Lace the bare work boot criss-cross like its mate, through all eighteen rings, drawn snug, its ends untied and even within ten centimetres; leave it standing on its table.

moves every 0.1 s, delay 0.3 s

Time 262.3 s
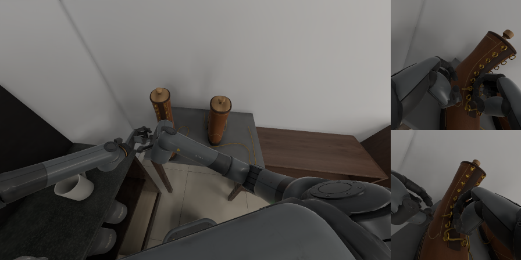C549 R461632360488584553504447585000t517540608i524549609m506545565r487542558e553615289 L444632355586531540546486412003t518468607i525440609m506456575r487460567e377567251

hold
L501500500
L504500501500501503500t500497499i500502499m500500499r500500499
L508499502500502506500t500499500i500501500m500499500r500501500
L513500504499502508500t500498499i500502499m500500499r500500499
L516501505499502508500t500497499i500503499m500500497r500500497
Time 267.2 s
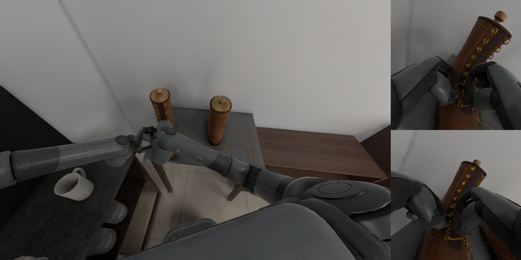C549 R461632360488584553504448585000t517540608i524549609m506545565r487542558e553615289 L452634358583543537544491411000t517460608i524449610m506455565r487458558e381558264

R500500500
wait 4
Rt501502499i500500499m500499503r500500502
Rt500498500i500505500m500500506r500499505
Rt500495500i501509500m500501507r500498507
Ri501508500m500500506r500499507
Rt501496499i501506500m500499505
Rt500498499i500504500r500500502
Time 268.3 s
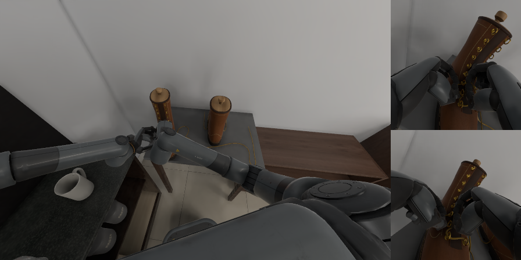C549 R460632360488584553504447585000t517538608i524552609m506544569r487541561e552615289 L452634357583543537544491411000t517460608i524449610m506455565r487458558e381558264

hold
R500500500t500501500
R501499500i500501501
R502497500
R502495498i500499500
R502492495t500498500i500500499 L499499499
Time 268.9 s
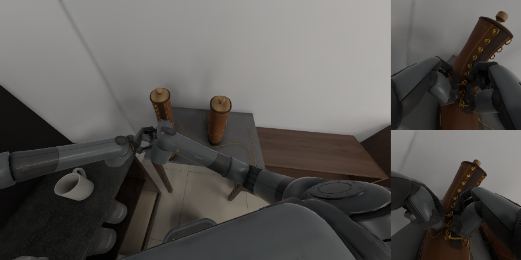C549 R460632360488584553504447585001t517534607i525560608m506544575r487540567e553615289 L451634357583543537544491411000t517460608i524449610m506455565r487458558e381558263

R506489493i500500499 L496498498
R512489493i500501500 L492497497
R519492494 L489495496
R525496495 L486494496
R524499497 L487495496
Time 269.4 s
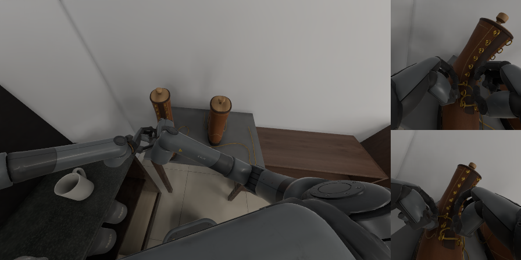C549 R463628358488584553504447585002t517533607i525560608m506544575r487540567e554615289 L450634357583543537544491411000t516460608i524449610m506455565r487458558e381558263

R519500498 L489496496
R510500499 L493498498
R504500500 L497499500
hold
hold
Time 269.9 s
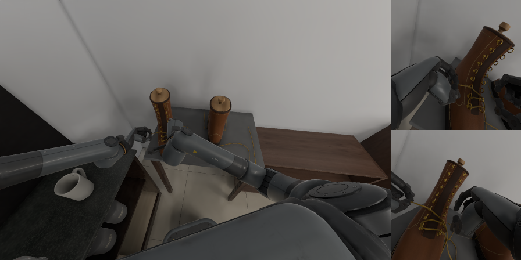C549 R474627356488584553504448585003t517533607i525561609m506544575r487540567e565616286 L443631355582543537545491411000t516460608i524449610m506455565r487458558e378556257

hold
R500500500
L500500500500500501500
R499498500501501502500 L499500500502500502500
R499495500502501505500 L498499499505501504500
R497491500503500508500 L497498499509503507500
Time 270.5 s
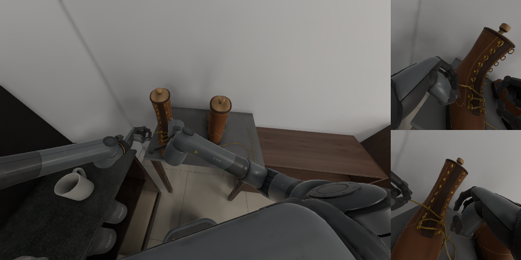C549 R474627356488584553504448585003t517533607i525561609m506544575r487540567e566615286 L443631355582543537544491411000t516460608i524449610m506455565r487458558e377556257

R497489500503500510500 L496497499512503509500
R496488501504501511500 L494497498513503510500
R496487501505501512500 L493497499514504511500
R496487500505500513500 L493495499515504512500
R496488500504499513500 L493494499515504512500
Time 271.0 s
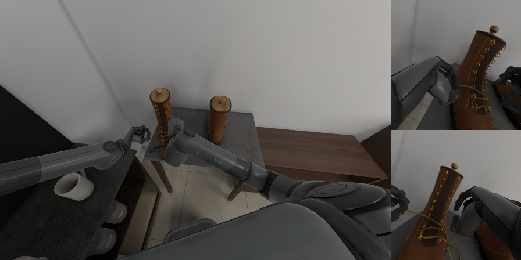C549 R473623356478580556512445583003t517533607i525561609m506544575r487540567e566616284 L442631355578547540541509409000t516460608i524449610m506455565r487458558e377558254

R496488501504499512500 L493492499515504511500
R496487501504499512500 L493491499514504511500
R495487501503499512500 L494490500514504511500
R496488501503498512500 L494488501515504511500
R496488501503498512500 L495487501515503511500e499498498
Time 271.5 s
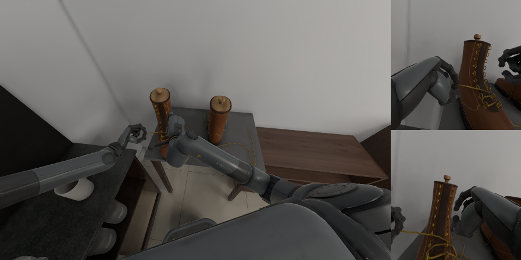C549 R470615357461567563525442578003t517533607i525561609m506544575r487540567e567618281 L437627355571552548528542414000t516461608i524449609m506455565r487458558e375563248

R496488501503498512500 L496486501514503511500
R496488501503497512500 L497484502514504511500
R496488501503497512500 L497483503514504511500
R496488501503497512500 L497482503515504511500
R495488502502497512500 L498481503515504511500
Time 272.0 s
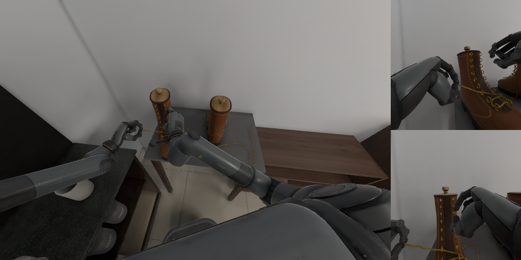C549 R466608358445553565536445575003t517533607i525561609m506544575r487540567e567618279 L434620355563552558510568428000t516461608i524449609m506455565r487458558e374563246

R495488502502496512500 L499480504514504511500
R496488501502496511500 L500479504514504512500
R496488501502496511500 L500478504514504512500
R495487501502495511500 L501477504515504511500
R495488502501495511500 L501476504515504511500
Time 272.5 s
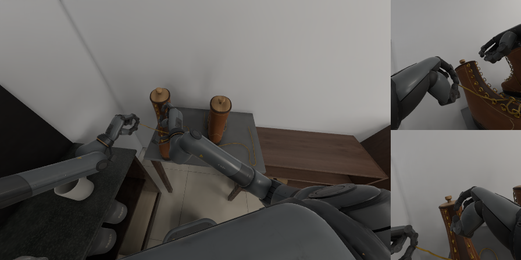C549 R463600358431536563543451576003t517533607i525561609m506544575r487540567e567619277 L433610358557548567488585449000t517461608i524449609m506455565r487458558e374561246

R495488502501495511500 L502475505514504511500e500491503
R495488502501495511500 L502474505514504511500e500488504
R496488502500494511500 L503472505514505511500
R496487502500494511500 L504471505514505512500
R495487502500494510500 L504469505515504512500
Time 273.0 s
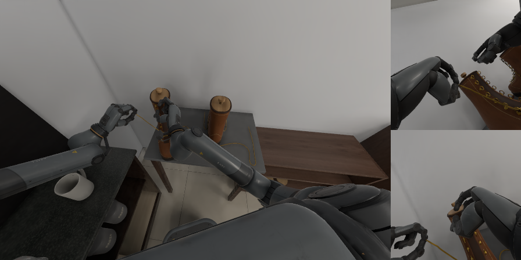C549 R460593359420518557546458578003t517533607i525561609m506544575r487540567e566620277 L434596360553540575466591475000t517461608i524449610m506455565r487458558e374558246

R495488501500494510500 L504469505514504511500
R495488502500494510500 L504467505514504511500
R495488502499493510500 L505464505514504511500
R495488502499493509500 L505462504514504511500
R496488502499493509500 L505460504514504511500e502484505
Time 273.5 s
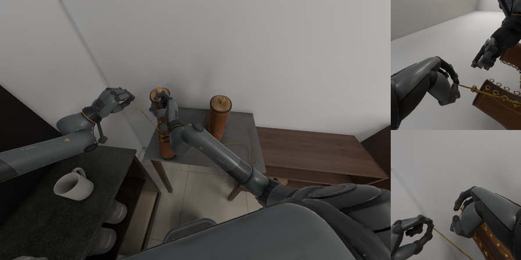C549 R457585360412501548545467583003t517533607i525561609m506544575r487540567e564620278 L436579363551530580446584503000t517461608i524449610m506455565r487458558e374552248

R495488502499493509500 L505459503514504511500e502482504
R495489502499494508500 L505461503513504510500
R496491502499494507500 L505466502511503508500
R497493501499496505500 L503475501507502506500
R498495500500498502500 L502485501504501503500
